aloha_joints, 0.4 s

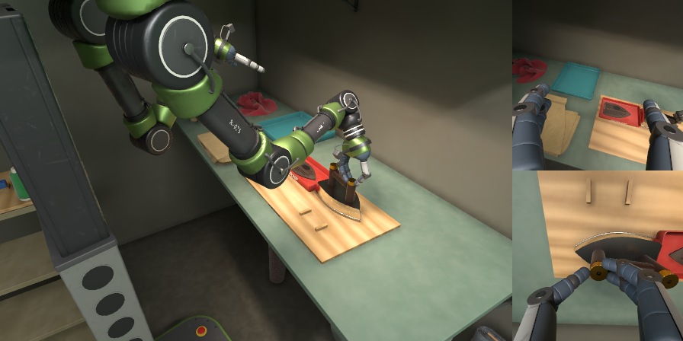R joints -9 29 73 -41 -107 -88, 628 -203 1044, 0 -1 -100, 5 100 -1, 19, tips 0 -19 145, 12 14 146, -12 19 147. L joints 14 9 142 52 -100 90, 550 223 1334, 82 0 -58, 0 -100 1, 126, tips 0 75 145, 12 -74 147, -12 -74 147. Torso joints 804. Base. Camera -109 -708 1646, 49 68 -55, 79 -61 -4
[0.251, 0.154, 2.486, 0.913, -1.738, 1.563, 1.00, 0.000, 0.075, 0.145, 0.012, -0.074, 0.147, -0.012, -0.074, 0.147, -0.162, 0.500, 1.276, -0.724, -1.860, -1.542, 0.15, 0.000, -0.019, 0.145, 0.012, 0.014, 0.146, -0.012, 0.019, 0.147, 0.804, 0.000, 0.000, 0.000]

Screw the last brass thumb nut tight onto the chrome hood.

[0.251, 0.153, 2.488, 0.914, -1.738, 1.564, 1.00, 0.000, 0.075, 0.145, 0.012, -0.074, 0.147, -0.012, -0.074, 0.147, -0.144, 0.363, 1.493, -0.587, -1.471, -2.161, 0.19, 0.000, -0.022, 0.145, 0.012, 0.017, 0.146, -0.012, 0.022, 0.147, 0.804, 0.000, 0.000, 0.000]
